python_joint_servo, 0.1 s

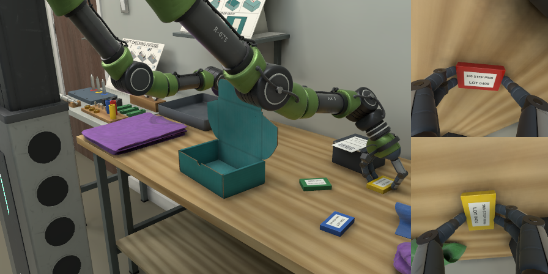R joints 9 38 41 -42 -68 -80, 705 -388 19, 21 -1 -98, 5 100 0, 48, tips 0 -32 145, 12 34 146, -12 33 146. L joints 0 27 59 -9 -45 -149, 708 210 19, 8 -19 -98, 92 40 0, 78, tips 0 48 146, 12 -47 146, -12 -47 146. Torso joints 676. Base. Camera -364 -899 575, 60 72 -35, 76 -65 -4
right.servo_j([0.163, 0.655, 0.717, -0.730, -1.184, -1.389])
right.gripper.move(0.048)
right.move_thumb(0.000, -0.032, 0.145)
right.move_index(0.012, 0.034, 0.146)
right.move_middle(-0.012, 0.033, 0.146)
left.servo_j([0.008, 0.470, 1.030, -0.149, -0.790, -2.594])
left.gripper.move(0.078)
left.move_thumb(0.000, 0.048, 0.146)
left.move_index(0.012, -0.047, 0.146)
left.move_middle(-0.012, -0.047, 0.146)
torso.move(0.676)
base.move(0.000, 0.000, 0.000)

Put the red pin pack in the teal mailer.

right.servo_j([0.162, 0.656, 0.713, -0.734, -1.182, -1.385])
right.gripper.move(0.033)
right.move_thumb(0.000, -0.022, 0.143)
right.move_index(0.012, 0.028, 0.145)
right.move_middle(-0.012, 0.022, 0.144)
left.servo_j([0.008, 0.469, 1.029, -0.151, -0.785, -2.592])
left.gripper.move(0.061)
left.move_thumb(0.000, 0.035, 0.144)
left.move_index(0.012, -0.035, 0.146)
left.move_middle(-0.012, -0.035, 0.147)
